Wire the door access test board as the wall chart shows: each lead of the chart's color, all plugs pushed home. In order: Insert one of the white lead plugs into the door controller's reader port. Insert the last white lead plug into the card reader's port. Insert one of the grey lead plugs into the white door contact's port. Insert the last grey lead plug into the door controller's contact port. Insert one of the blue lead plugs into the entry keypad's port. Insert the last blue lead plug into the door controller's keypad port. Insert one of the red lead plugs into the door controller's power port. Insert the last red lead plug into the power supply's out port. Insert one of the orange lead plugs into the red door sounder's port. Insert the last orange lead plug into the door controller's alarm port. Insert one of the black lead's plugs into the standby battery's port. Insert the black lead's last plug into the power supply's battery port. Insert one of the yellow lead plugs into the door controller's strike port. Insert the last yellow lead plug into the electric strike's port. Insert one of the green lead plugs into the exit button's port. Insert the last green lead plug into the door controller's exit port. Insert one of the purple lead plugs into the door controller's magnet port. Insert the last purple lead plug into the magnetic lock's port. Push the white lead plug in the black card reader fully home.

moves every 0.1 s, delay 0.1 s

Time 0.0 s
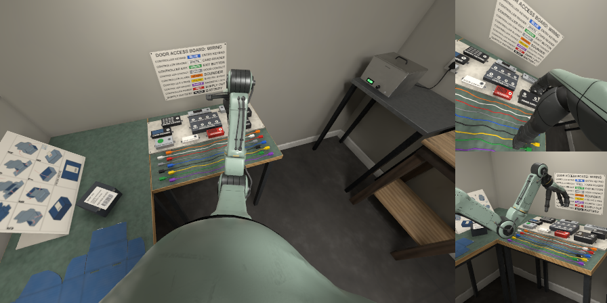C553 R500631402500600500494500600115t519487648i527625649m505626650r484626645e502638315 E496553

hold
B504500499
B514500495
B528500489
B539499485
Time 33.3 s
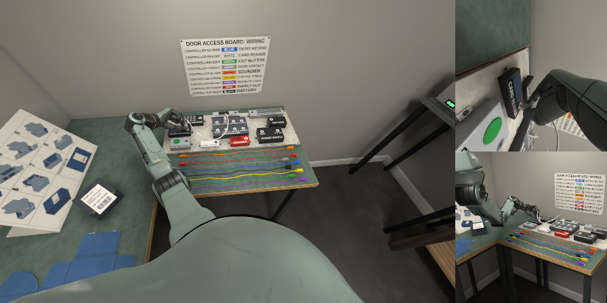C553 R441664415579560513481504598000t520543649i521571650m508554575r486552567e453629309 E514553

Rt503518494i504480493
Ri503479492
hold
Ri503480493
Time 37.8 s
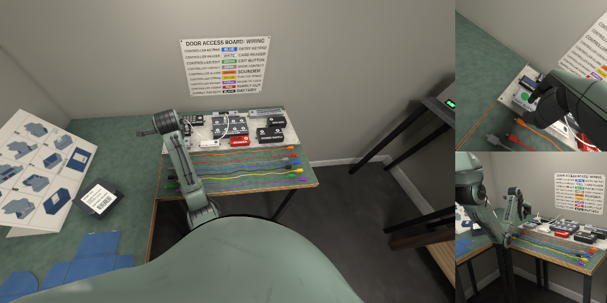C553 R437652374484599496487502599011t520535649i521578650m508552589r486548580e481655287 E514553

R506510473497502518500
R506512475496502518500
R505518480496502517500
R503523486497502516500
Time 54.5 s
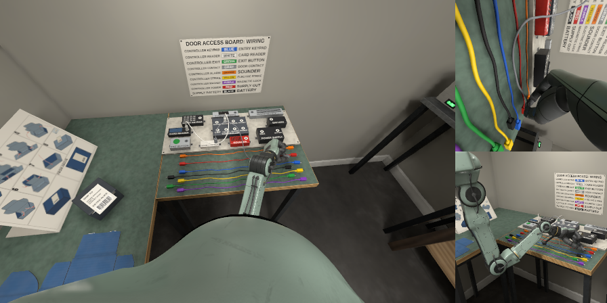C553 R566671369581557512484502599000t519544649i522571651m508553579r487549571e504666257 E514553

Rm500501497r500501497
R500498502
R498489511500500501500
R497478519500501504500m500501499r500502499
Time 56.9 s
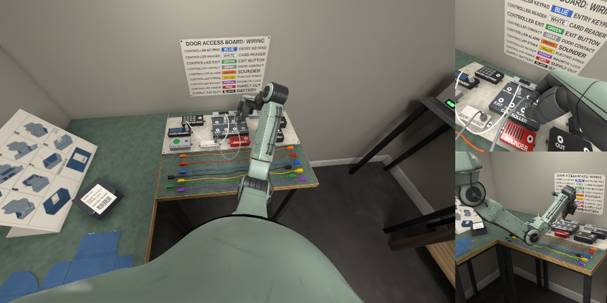C553 R510644407463593496490501600000t518544649i523571651m508554576r486552567e519639310 E514553

R474520515499501517500
R482526511499502514500
R491527505500502509500
R498523501
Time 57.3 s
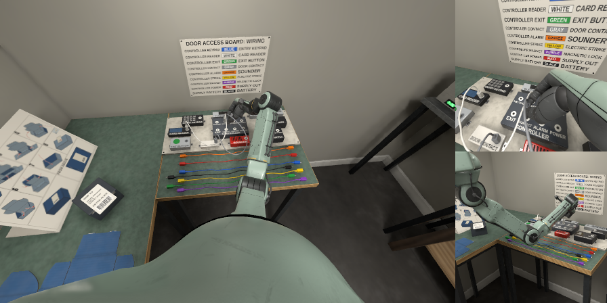C553 R499652413443582494491501600000t518544649i523571651m508554576r486552567e518640310 E514553

R501515500
R501507500t505518494i502482494
R500503500t502513496i501487496
R500501500t502511497i501489497
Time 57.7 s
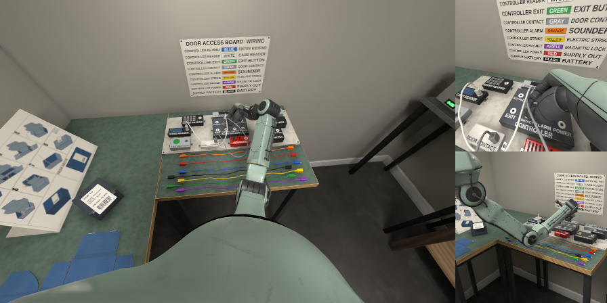C553 R498658413441581495492500600000t519544649i522571651m508554576r486552567e517642308 E514553

hold
Ri501488496
hold
hold
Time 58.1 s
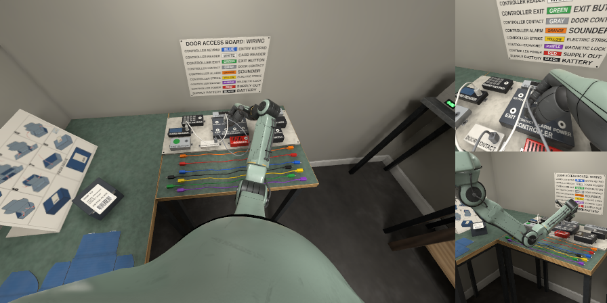C553 R498658413441581495492500600000t518543649i521571651m508554576r486552567e517642308 E514553

hold
hold
hold
hold
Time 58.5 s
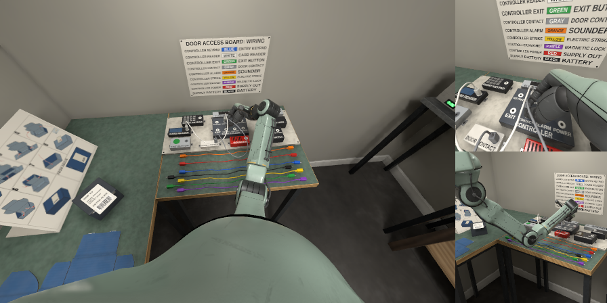C553 R498658413441581495492500600000t518543649i521571651m508554576r486552567e517642308 E514553

R499503499498500497500
R498505499496500494500t502515495i502485495
R498506500497500496500t503516495i503484495
R499506500
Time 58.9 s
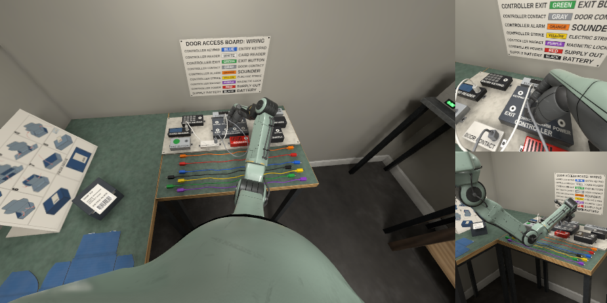C553 R498659413445583492492504600000t518544649i521571651m508554576r486552567e516642308 E514553

R500505500
R500504500t502517494i502483494
R499504500t503520493i503480492
R499505500t503523492i503477491
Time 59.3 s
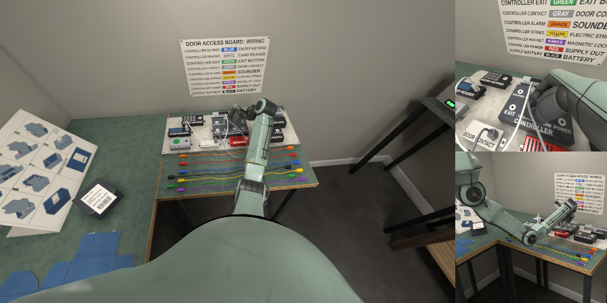C553 R498661413446584492492504600000t519544649i522570651m508554576r486552567e516642309 E514553

R499505500t503526490i504475489
R499505500t504529489i504472488
R499507500t504531487i505470486
R499508500
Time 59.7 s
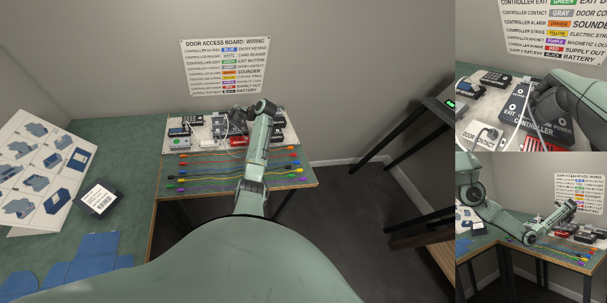C553 R498661413446584492492504600000t519544649i524570651m508554576r486552567e516642309 E514553

R498509500
R498510500
R497512500
R497514500
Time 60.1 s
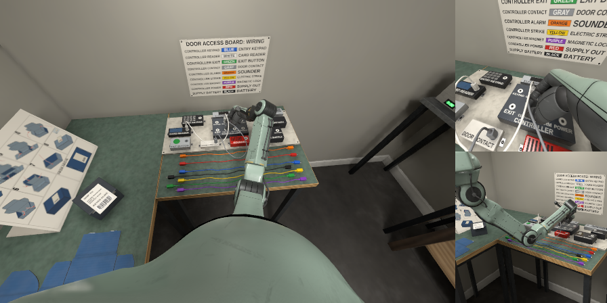C553 R498663414446584493492504600000t519544649i523570651m508554576r486552567e516642309 E514553

hold
hold
R498510500
R498509500t504530488i504471487
R499505501t503518493i502482493m500499504r500498503
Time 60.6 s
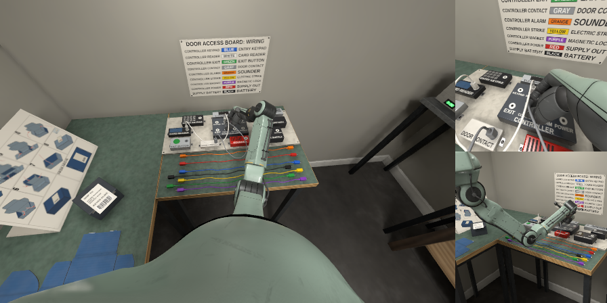C553 R498663414446584493492503600000t519544649i523570650m508554576r486552567e516642309 E514553

R500502502t501501498i499498498m500497506r500496508
R501502501t501491500i498507500m500496509r500499508
Rt501491500i498509500m499500509r500498508
R500500500t501491500i498509500m499501507r500499506
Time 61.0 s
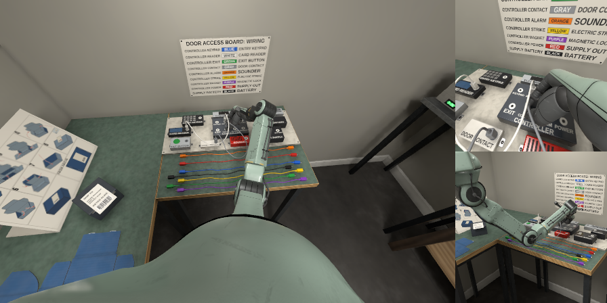C553 R498663413446584492492504600004t519539648i521573650m508551584r487549575e516642308 E514553

Rt500497500i499504500m500502504
Ri500501500
R502498500i500499500m500500501
R507490501t500501500
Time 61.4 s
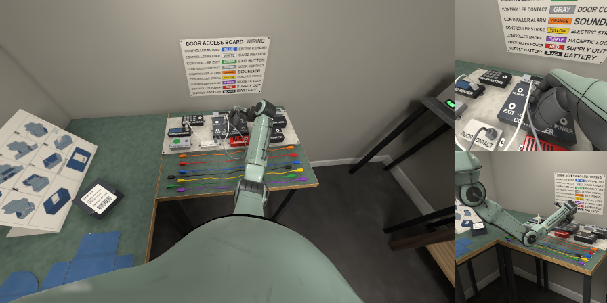C553 R498663413446584492492504600013t519534648i520579650m508553589r487548580e516642308 E514553

R513479502499500499500
R519470502499500497500
R524468499499502493500
R528475490498504488500
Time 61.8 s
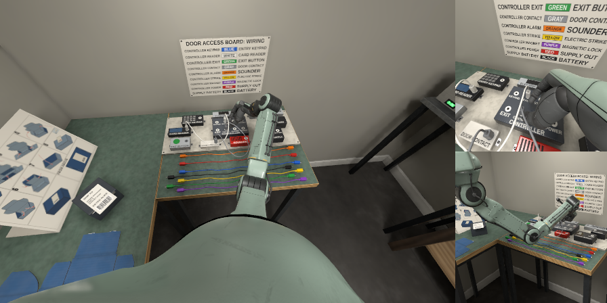C553 R505653414449585492493505600012t519534648i520578650m508552589r487548580e519637312 E514553

R532484482496504485500
R535494477496505483500
R537501474496505482500
R537506473496505482500
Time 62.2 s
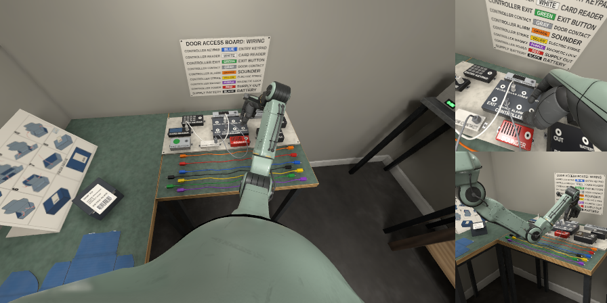C553 R520648405469595491503510599012t519534648i520578650m508552589r487548580e521639310 E514553

R537506473496505483500
R536507473495505483500
R537507474495505482500
R537508473496505482500
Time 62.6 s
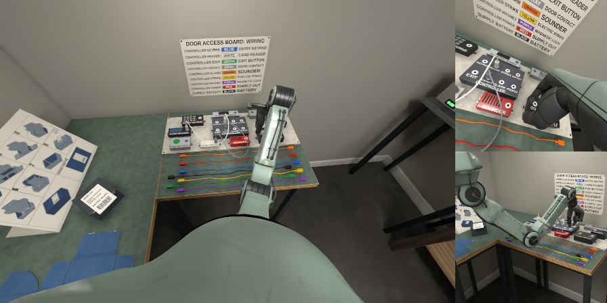C553 R536650395490599488513513598012t519534648i520578650m508552589r487548580e521642307 E514553

R537507473496505482500
R537508473495505482500
R537508474496505482500
R537508474496505482500
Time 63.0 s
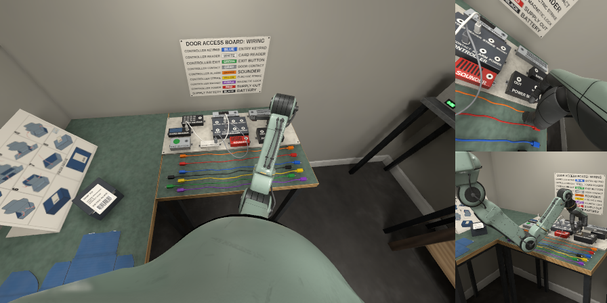C553 R555653381517597481526514596012t519534648i520578650m508552589r487548580e520648299 E514553

R536510474495505482500
R534513476496505482500
R529517480497504484500
R518522488498502491500
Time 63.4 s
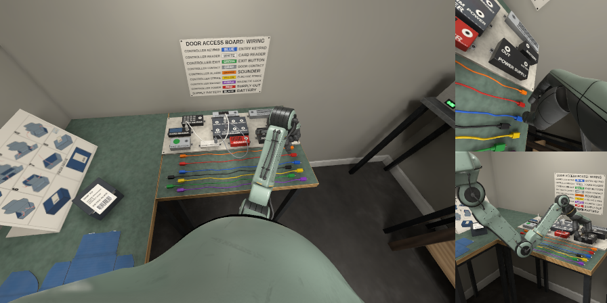C553 R572658370539588474536511592012t519534648i520578650m508552589r487548580e517654290 E514553

R508523494499501497500
R503515498
R500506499
R500502500500500499500
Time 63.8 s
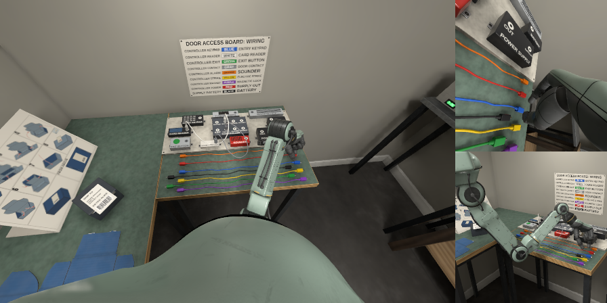C553 R575665367543586472538510592012t519534648i520578650m508552589r487548580e516656286 E514553

R500501500
hold
hold
R504508497
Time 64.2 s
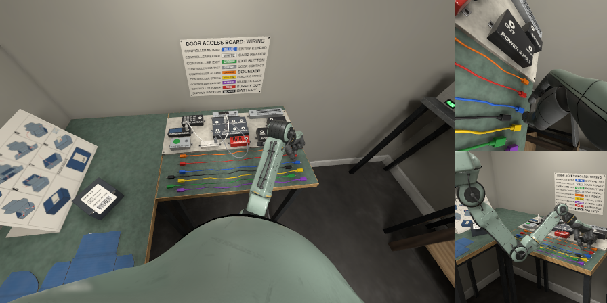C553 R575665367544586472539510592012t519534648i520578650m508552589r487548580e516656286 E514553

R507516495499500500500
R507517495
R506514497
R503512498
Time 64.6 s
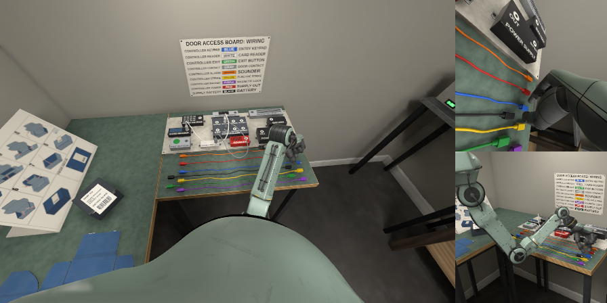C553 R578671366543585471539511592012t519534648i520578650m508552589r487548580e516658283 E514553

R501509499
hold
R500501499
R500500498
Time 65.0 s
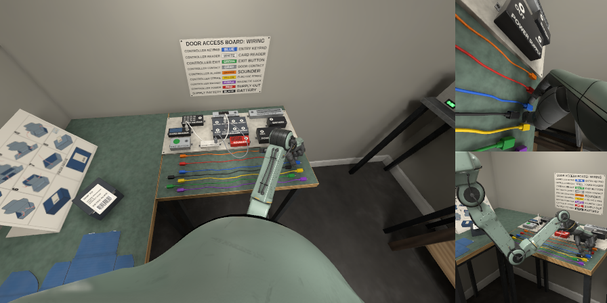C553 R579674365544585471539511592012t519534648i520578650m508552589r487548580e516658282 E514553

R500500496
R501500494
R501499494500500499500
R499493497500499499500
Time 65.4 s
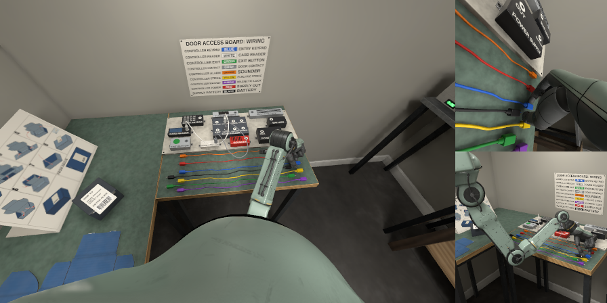C553 R579674363544585472539511592012t519534648i520578650m508552589r487548580e515659280 E514553

R498488501500497497500
R496490502499494493500
R494495501499491489500
R492498500500489487500
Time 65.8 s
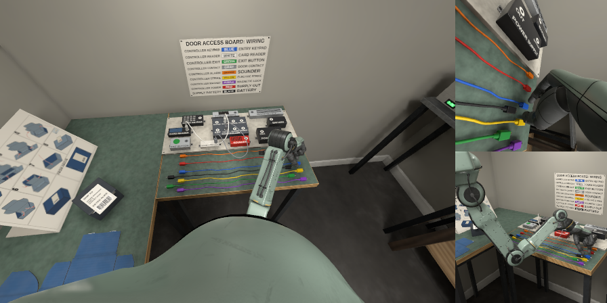C553 R578671363552581474533508594012t519534648i520578650m508552589r487548580e513660278 E514553

R492499499500488487500
R492501499499488487500
R492502499499488486500
R493502500500489487500
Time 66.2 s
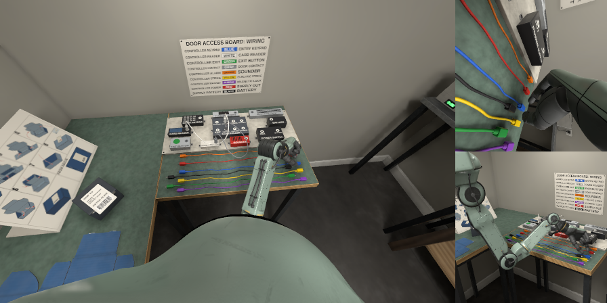C553 R576670364569571484519505598012t519534648i520578650m508552589r487548580e509663271 E514553

R494502499500490489500
R496502499500494493500
R498501500500497497500
R500501501500499499500
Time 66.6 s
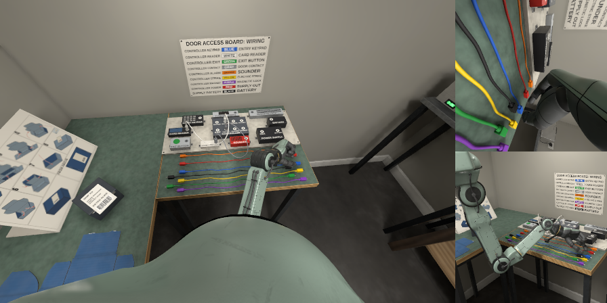C553 R573670364581558494505503600012t519534648i520578650m508552589r487548580e505665262 E514553

hold
R500500499
hold
R501501500t500501500i500499500
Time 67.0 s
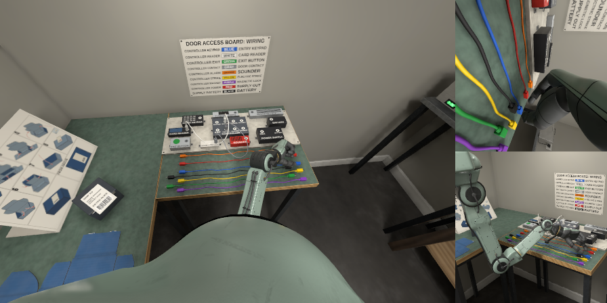C553 R573670364582557494505503600012t519534648i520578650m508552589r487548580e505665261 E514553

R507506500500498500500t500502500i500498500r500500499
R513510499500497500500t501507498i501493498m500500498r500501497
R514511499500497500500t500499500i500499500m500501500r500501500
R510511499t500503499i500496499m500500499r500500499
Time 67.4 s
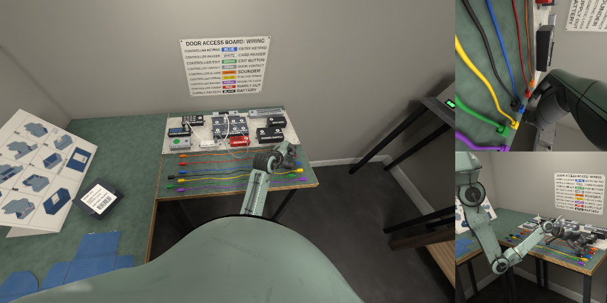C553 R577673364582558497502503600006t520538648i521574649m508552589r487549578e506666260 E514553

R505510500500498500500t500506499i501494499m500500497r500500497
R503508500t500498501i500501501m500500501r500500501
R501505500t500498501i500502501r500500502
Rt500495501i499505501
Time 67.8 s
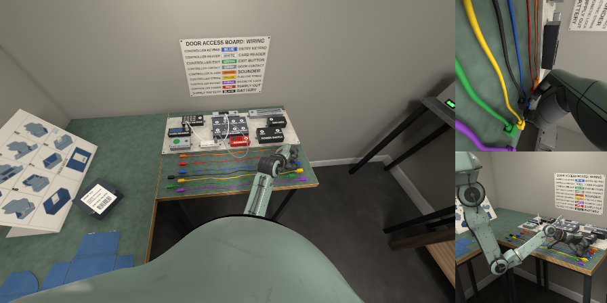C553 R579677364582558498500503600003t520540647i521572649m508552587r487549577e506666259 E514553

Ri499506501
Rt500499500i499507501
Rt500502500i500503501
Rt500505500i500498501
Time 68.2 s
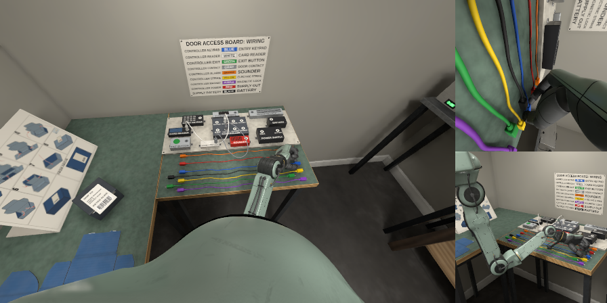C553 R579677364582557499500503600008t520536648i521574649m508553590r487549580e506666259 E514553

hold
Rt500504500i501496500
Rt500504500i501494500
Rt500504500i501494500
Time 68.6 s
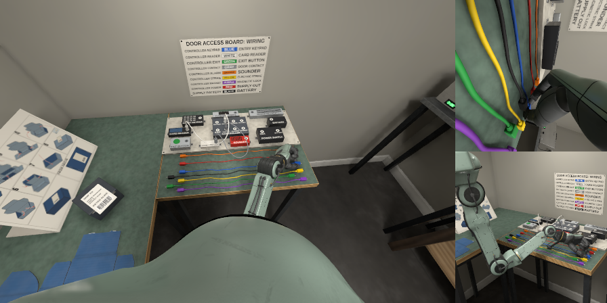C553 R579677364582557499500502600003t520541649i521573651m508553590r487549580e506666259 E514553

Rt500500499i500498499
Rt501507498i502492497m500500498r500500498
Rt502514495i503485494m500499496r500500496
Rt502518494i504480492
